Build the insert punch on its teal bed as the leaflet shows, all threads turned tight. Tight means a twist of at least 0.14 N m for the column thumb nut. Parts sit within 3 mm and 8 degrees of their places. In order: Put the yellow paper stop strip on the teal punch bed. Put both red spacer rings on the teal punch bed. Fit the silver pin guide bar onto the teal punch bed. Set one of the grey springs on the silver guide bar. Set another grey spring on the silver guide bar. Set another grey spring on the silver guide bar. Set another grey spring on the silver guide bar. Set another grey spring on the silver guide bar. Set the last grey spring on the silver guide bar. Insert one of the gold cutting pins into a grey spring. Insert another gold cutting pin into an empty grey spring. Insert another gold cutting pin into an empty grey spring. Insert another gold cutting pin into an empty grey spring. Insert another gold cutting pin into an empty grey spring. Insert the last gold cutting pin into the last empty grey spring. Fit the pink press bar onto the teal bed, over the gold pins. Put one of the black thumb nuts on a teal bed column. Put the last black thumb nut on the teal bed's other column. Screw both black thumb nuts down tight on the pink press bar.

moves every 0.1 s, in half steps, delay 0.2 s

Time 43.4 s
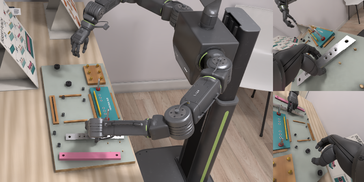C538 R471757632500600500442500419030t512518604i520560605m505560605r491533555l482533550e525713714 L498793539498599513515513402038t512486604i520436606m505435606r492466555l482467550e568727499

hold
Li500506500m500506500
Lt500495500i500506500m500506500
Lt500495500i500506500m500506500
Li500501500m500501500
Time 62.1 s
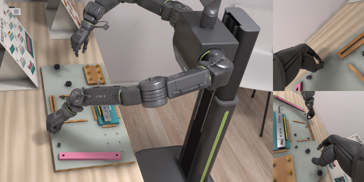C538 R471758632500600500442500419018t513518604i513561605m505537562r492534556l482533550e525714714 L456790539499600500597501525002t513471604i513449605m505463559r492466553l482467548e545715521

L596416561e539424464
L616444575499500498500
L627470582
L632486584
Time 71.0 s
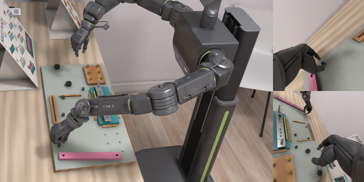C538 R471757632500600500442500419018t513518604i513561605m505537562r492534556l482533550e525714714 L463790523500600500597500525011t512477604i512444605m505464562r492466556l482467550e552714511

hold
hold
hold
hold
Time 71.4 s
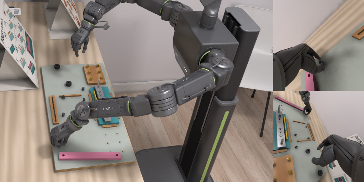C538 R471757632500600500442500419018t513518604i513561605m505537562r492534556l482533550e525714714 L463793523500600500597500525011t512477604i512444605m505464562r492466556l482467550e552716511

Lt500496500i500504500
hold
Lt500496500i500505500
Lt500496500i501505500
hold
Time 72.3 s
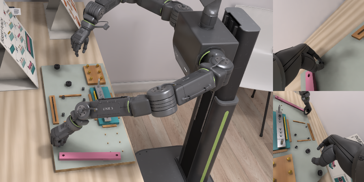C538 R471757632500600500442500419018t513518604i513561605m505537562r492534556l482533550e525714714 L463793523500600500597500525003t513473604i513450606m505463562r492466556l482467550e552716511

Lm500500498r500500498
L502488499r500499499
L504472499t500498500e501482497
L505440503m500500499l500499499e508462493
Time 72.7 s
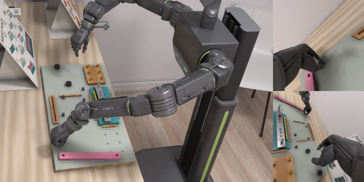C538 R471757632500600500442500419018t513518604i513561605m505537562r492534556l482533550e525714714 L463793523500600500597500525002t513472604i513451605m505463560r492466553l482467548e552716511

L508406506e511448488
L513380513e518432485
L520368523
L536378543
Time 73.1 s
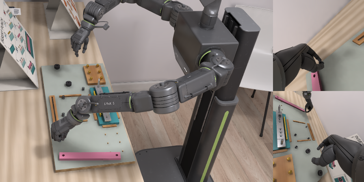C538 R471757632500600500442500419018t513518604i513561605m505537562r492534556l482533550e525714714 L463783523500600500597500525003t513472604i513451605m505463559r492466553l482466547e553711510

L554398566
L571428586
L582460601e518458496
L588482610e509466503
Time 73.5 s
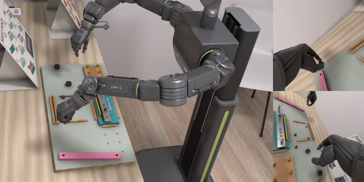C538 R471757632500600500442500419018t513518604i513561605m505537562r492534556l482533550e525714714 L469765530500600500597500525002t513472604i513451605m505463559r492466553l482466547e558700507

L591494613e499472511
L591498615e494480513
L593500614e484482522
L594504616e476486529
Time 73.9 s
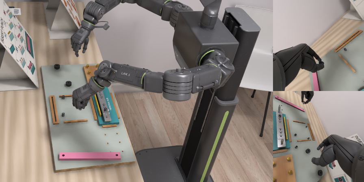C538 R471757632500600500442500419018t513518604i513561605m505537562r492534556l482533550e525714714 L482761547499600500597501525002t513472604i513451605m505463559r492466553l482466547e561694507

L591510615e467490539
L584530607e458504544
L574560593e449524549
L558588571e448546545
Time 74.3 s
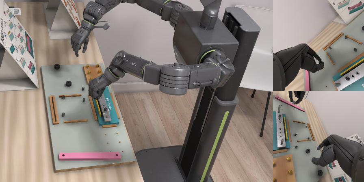C538 R471757632500600500442500419018t513518604i513561605m505537562r492534556l482533550e525714714 L495762565499600500597501525002t513472604i513451605m505463559r492466553l482466547e558691510

L539606546e452562539
L523598524
L512576511
L508548504
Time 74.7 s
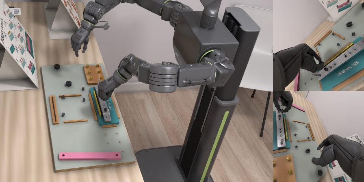C538 R471758632500600500442500419018t513518604i513561605m505537562r492534556l482533550e525714714 L503775576500600499597500525002t513472604i513451605m505463559r492466553l482466547e550696518

hold
hold
hold
hold
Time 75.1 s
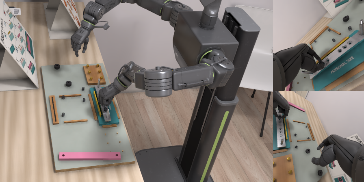C538 R471757632500600500442500419018t513518604i513561605m505537562r492534556l482533550e525714714 L504783577500600500597500525002t513472604i513451605m505463559r492466553l482466547e547703519

hold
hold
hold
L501498497
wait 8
L502500499
hold
L502504499
L502506499
L502508499
L502508499
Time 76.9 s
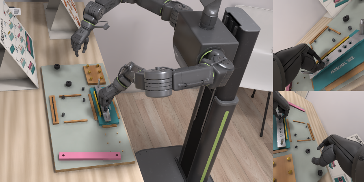C538 R471757632500600500442500419018t513518604i513561605m505537562r492534556l482533550e525714714 L504784577500600500597500525002t513472604i513451605m505463559r492466553l482466547e547703519

hold
hold
hold
L502500499
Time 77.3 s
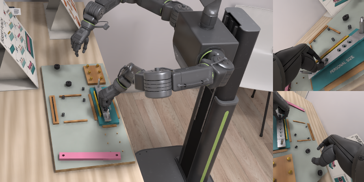C538 R471757632500600500442500419018t513518604i513561605m505537562r492534556l482533550e525714714 L504785577500600500597500525002t513472604i513451605m505463559r492466553l482466547e547704519

hold
hold
Lt500498500i500501500
Lt500501500i500500501
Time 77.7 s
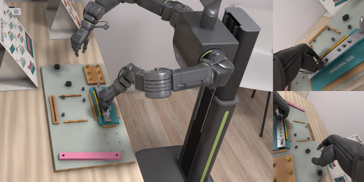C538 R471757632500600500442500419018t513518604i513561605m505537562r492534556l482533550e525714714 L504785577500600500597500525002t513472604i513451605m505463559r492466553l482466547e547704520

Li500499500
Lt500502500i500498500
Lt500503500i500497499
Lt500503500i499496500
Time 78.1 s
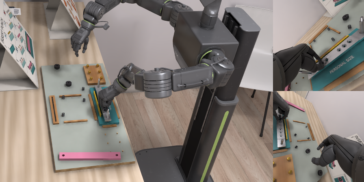C538 R471757632500600500442500419018t513518604i513561605m505537562r492534556l482533550e525714714 L504785577500600500597500525004t513473605i513450606m505463559r492466553l482466547e547704520

Lt500503500i499495500m500500501r500500501l500500501
Lm500500502
Lr500501502l500501502
Lm500500502r500500501
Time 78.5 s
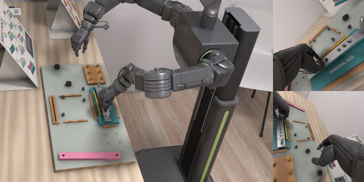C538 R471757632500600500442500419018t513518604i513561605m505537562r492534556l482533550e525714714 L504785577500600500597500525008t512476605i513447605m505463559r492466553l482466547e547704520

L504490499i500499500r500500501
L504472499l501500501
L490448495500506500500e513466489
L470426491500518500500e522448484
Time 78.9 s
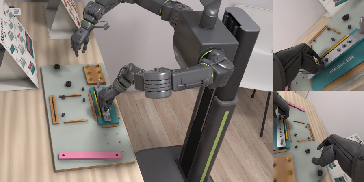C538 R471757632500600500442500419018t513518604i513561605m505537562r492534556l482533550e525714714 L504785577500600500597500525011t512477605i513444605m505463562r492466555l482467549e547704520

L439422482500530500500e527446480
L410434476501542502500e523462482
L384456469501546502500e512480492
L368478464501548502500e496500506
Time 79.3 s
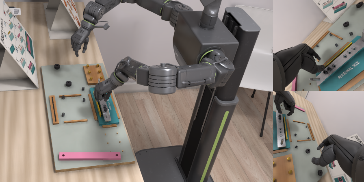C538 R471757632500600500442500419018t513518604i513561605m505537562r492534556l482533550e525714714 L499775576500600500599500515011t512477605i513444605m505463562r492466555l483467550e549698517

L361498462501548502500e481518519
L363516464501550502500e472534529
L379542467501550504500
L402574472501548504500
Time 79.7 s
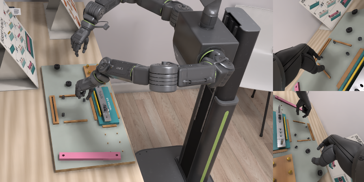C538 R471757632500600500442500419018t513518604i513561605m505537562r492534556l482533550e525714714 L478771571501600500599499489011t512477605i513444605m505463562r492466555l483467550e550696517

L432586479501540504500
L462578487501526504500
L485556492
L497532499501506502500
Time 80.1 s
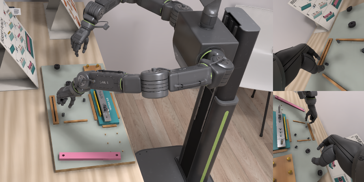C538 R471757632500600500442500419018t513518604i513561605m505537562r492534556l482533550e525714714 L463781566501600500594499465011t512477605i513444605m505463562r492466555l483467550e545706522

hold
hold
L504500499
hold
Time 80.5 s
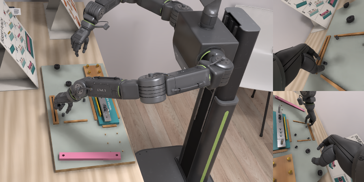C538 R471757632500600500442500419018t513518604i513561605m505537562r492534556l482533550e525714714 L462787566500600500592500461011t512477605i513444605m505463562r492466555l483467550e543713523

hold
L501506502501514502500
L500516506501526502500
L500526506500526500500
L501530504500518500500
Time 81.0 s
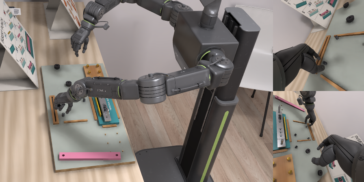C538 R471757632500600500442500419018t513518604i513561605m505537562r492534556l482533550e525714714 L462787566500600500592500460011t512477605i513444605m505463562r492466555l483467550e543714523

L503524501
L503516501
hold
hold
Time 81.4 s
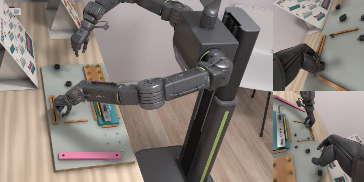C538 R471757632500600500442500419018t513518604i513561605m505537562r492534556l482533550e525714714 L461792567500600500586500450011t512477605i513444605m505463562r492466555l483467550e543720524

hold
hold
Lt500495500i500505500
hold
Lt500495500i500505500
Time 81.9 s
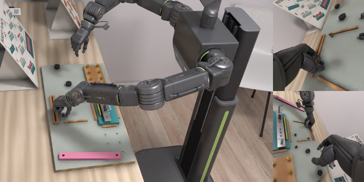C538 R471757632500600500442500419018t513518604i513561605m505537562r492534556l482533550e525714714 L461793567500600500586500449011t512477605i513444605m505463562r492466555l483467550e543721524

hold
Lt500497499i500503499m500500499r500500499l500500499
Lt500499500m500500501r500501500l499500500
Lt500497499i500504499m500500499r500500499l500500499
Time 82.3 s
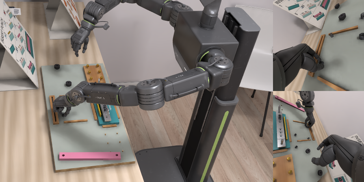C538 R471757632500600500442500419018t513518604i513561605m505537562r492534556l482533550e525714714 L461793567500600500586500449004t512472605i513449606m505463562r492466555l483467550e543721524

Lm500500499
Li500502500m500500498r499500498l500500498
Lm500500498
L504488499500498500500e497488503
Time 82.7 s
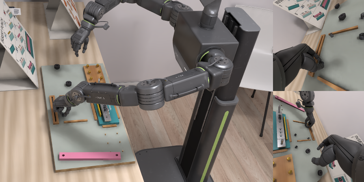C538 R471757632500600500442500419018t513518604i513561605m505537562r492534556l482533550e525714714 L461793567500600500586500449002t513471604i513450605m506463561r492466554l482467549e543721524

L504470499500496500500i500503499
L506442500500488500500
L511412503500474500500
L528396508500462500500
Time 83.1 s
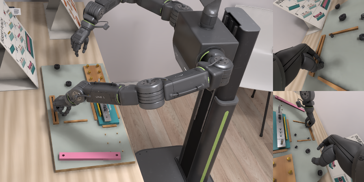C538 R471757632500600500442500419018t513518604i513561605m505537562r492534556l482533550e525714714 L461792567500600500586500450002t513471604i513450606m506463560r491466553l482467548e543719524

L547396516500456500500
L577418523500454500500
L604448533500454500500e528438476
L625474540500454500500e527462474
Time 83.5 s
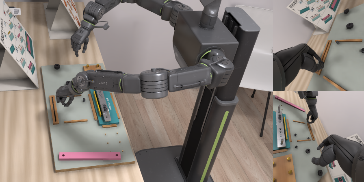C538 R471757632500600500442500419018t513518604i513561605m505537562r492534556l482533550e525714714 L464777568500600500594500465002t513471604i513450605m506463560r491466553l482467548e545705522

L635488545500454500500e519480481
L638500546500454500500e508490493
L634510546500452500500e496498506
L616530539500452500500e480512523
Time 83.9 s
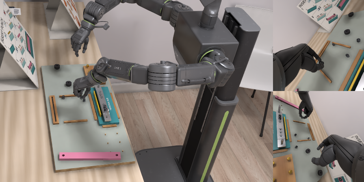C538 R471757632500600500442500419018t513518604i513561605m505537562r492534556l482533550e525714714 L481771574500600500599500489002t513471604i513450605m506463560r491466553l482467548e549696518

L588558530500454500500e468526536
L557568519500464500500e465536541
L530562509500476500500e473536528
L514542504e484526516
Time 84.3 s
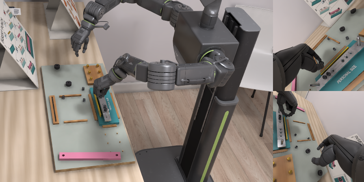C538 R471757632500600500442500419018t513518604i513561605m505537562r492534556l482533550e525714714 L500775581499600500599501515002t513471604i513450605m506463560r491466553l482467548e548696520

hold
hold
hold
hold
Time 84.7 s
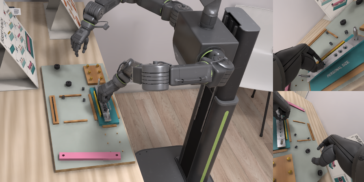C538 R471758632500600500442500419018t513518604i513561605m505537562r492534556l482533550e525714714 L503783582499600500597501525002t513471604i513450605m506463560r491466553l482467548e544701524

L502500499
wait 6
L502502499
L502504499
L502506499
L502506499
